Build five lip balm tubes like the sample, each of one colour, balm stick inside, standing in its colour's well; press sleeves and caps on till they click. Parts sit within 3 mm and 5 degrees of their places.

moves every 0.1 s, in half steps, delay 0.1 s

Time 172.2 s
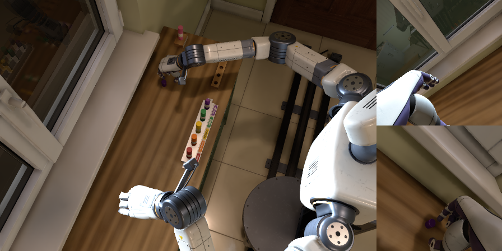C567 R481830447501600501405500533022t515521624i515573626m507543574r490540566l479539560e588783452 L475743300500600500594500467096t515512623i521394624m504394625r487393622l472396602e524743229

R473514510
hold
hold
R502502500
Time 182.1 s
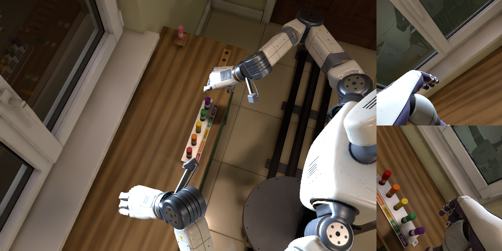C567 R529795413495598517400496496047t515504624i515589625m506543574r490540566l479539560e609770466 L475743300500600500594500467096t515512623i521394624m504394625r487393622l472396602e524743229

done
